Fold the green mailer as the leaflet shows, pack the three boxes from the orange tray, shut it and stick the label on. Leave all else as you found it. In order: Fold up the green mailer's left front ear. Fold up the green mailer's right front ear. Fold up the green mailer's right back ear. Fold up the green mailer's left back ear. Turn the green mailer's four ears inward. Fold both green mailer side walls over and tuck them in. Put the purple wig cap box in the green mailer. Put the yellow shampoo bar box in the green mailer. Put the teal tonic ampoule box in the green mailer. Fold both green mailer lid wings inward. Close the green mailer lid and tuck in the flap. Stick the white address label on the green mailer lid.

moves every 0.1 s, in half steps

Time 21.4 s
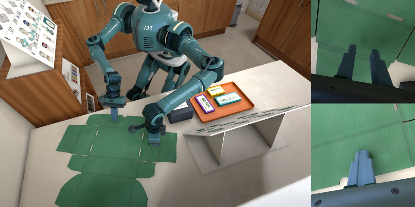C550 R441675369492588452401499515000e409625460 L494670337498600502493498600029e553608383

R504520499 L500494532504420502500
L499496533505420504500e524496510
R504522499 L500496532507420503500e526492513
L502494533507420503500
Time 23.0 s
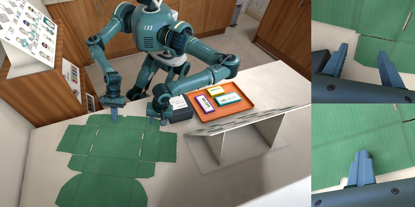C550 R441675369492587452401500515000e409625460 L497670360490599500401490508050e570611391

L499506496
hold
L499504496
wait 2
L498514497
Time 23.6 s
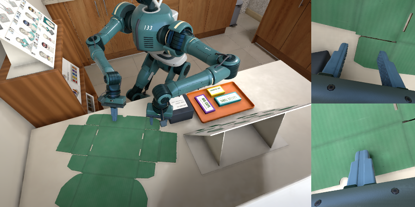C550 R441675369492587452401500515000e409625460 L497671359490599500401490508050e569611391

L492526496
L491534494
L491532494
L494522495
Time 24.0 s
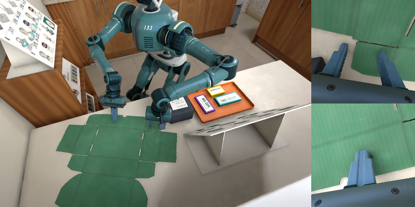C550 R441675369492587452401500515000e409625460 L495677359490600500401490508050e568612390

L498510497
L499510496501500502500
hold
hold
L493508497
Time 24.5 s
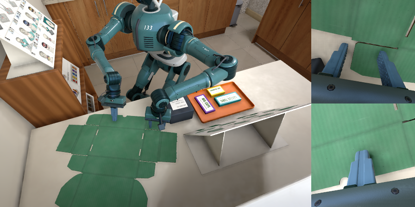C550 R441675369492587452401500515000e409625460 L495677359491600501401491508050e567612390

L489506498
L483506497
L482504498e489488495
L484498499e493490497
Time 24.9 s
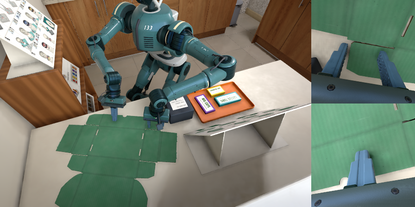C550 R441675369492587452401500515000e409625460 L493677359491600501401491508051e565611389

L492492499
L494488499
L492482499
L484470499
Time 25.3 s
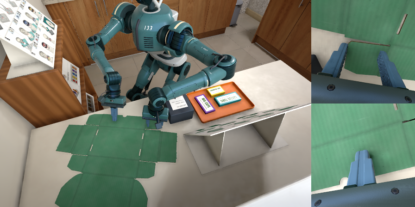C550 R441675369492587452401499515000e409625460 L492674359490600501401490508051e565610389

L477458499
L467456502
L458460500501500504500
L450468501501500509500
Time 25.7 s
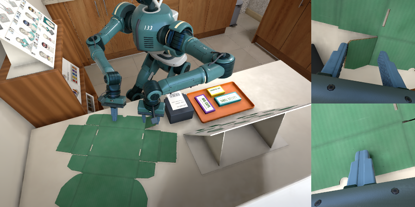C550 R441675369492587452401499515000e409625460 L488664359491600501401491508052e561606387

L445478502502500513500
L440488501501502519500
L436500504502502523500
L438514502504500529500
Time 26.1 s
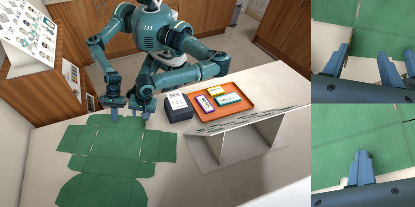C550 R441675369492587452401500515000e409625460 L476658360480598501402480509050e557604386

L444528501506500533500e504514499
R503530500 L458548500504500534500
L467556499503500532500
L482548498502500528500
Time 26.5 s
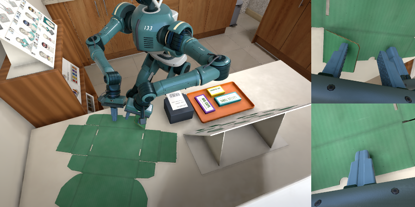C550 R441675369492587452401500515000e409625461 L466665361458591503409458508050e558609386

L493544497502500516500
L503518498499500496500
L508488497498500477500
L515478497498500467500
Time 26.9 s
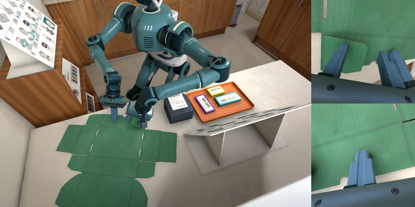C550 R441675369492587452401500515000e409625461 L466668361459591503409459508050e558610385

L521488495499500464500
L525500494497500465500
L528504495496500463500
L535506495496500463500
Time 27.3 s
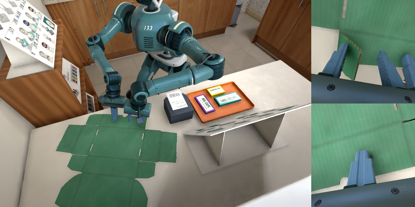C550 R441675369492587452401500515000e409625461 L472666361485599501402485508050e551605383

L540508494497500468500e476478497
L527506496501500480500e487486499
hold
hold
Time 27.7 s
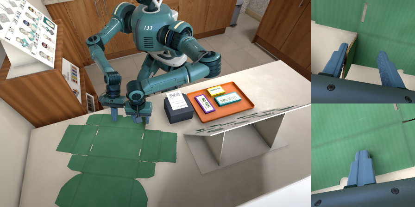C550 R441675369492587452401500515000e409625461 L477667360500600500400500508050e547602383

L498504497500500500500
L500506497500500500460
L510512500500500500460
L518522502500500500460
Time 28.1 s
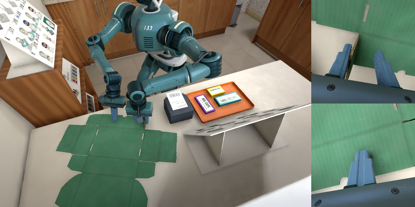C550 R441675369492587452401500515000e409625461 L479668361500600500400500508034e548602383

L520526503500500500461
L518528504
L511530505
R504522499 L506532501
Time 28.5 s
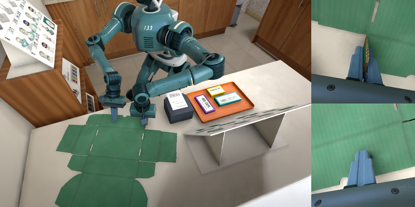C550 R441675369492587452401500515000e409625461 L481673362499600499400499509003e552605384

R503484500 L506526501
R503444500
R502442499
R502476499
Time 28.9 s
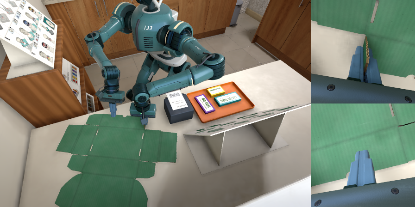C550 R441666369493588453401500515000e409620460 L481673362499600499400499509002e552605384

hold
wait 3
R499504496
R499506496
hold
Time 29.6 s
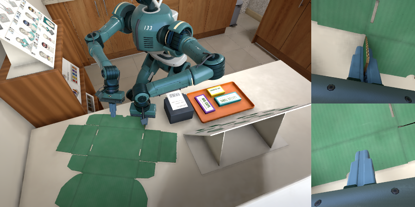C550 R441666369493588453401500515000e410620460 L481673362499600499400499509002e552605384

hold
R500502497
hold
R500502497500500500540 L507520500
R499502498500500500540 L503508498
R503502508503506498540 L509504489502506496500
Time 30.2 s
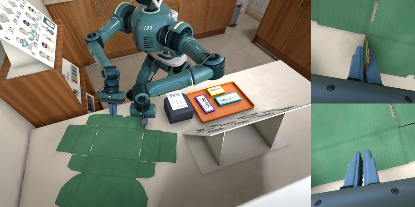C550 R441667368493588453401500515009e410620460 L481673362499600499400499509002e552605384

R510500525507516493540 L523502474503516498500
R515498538509522489532 L533502467502524499500
R516498543511524487500 L536502465500526500500
R516500543511524487500e489506505 L536502467500526500500
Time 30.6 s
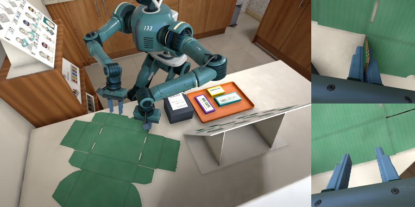C550 R444666376493591460405506529045e407620461 L487673355500600500403500524002e555606385

R516500543511524487500e489510505 L535502470500526500500
R517500544511524487500 L534502471499526498500
R517500544512524486500 L534502471499526498500
R516500543512524486500 L530502474500526500500
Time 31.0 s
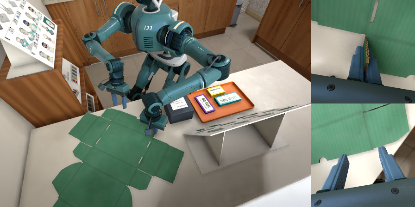C550 R447666385496595468412512547050e405621462 L494673349500600500409500542002e559608386

R517498542511524487500 L525502477500526500500
R518498543511522487500 L521502481500526500500
R517498544510522486500 L516502481500526500500
R516498543511524487500 L511502485499526498500
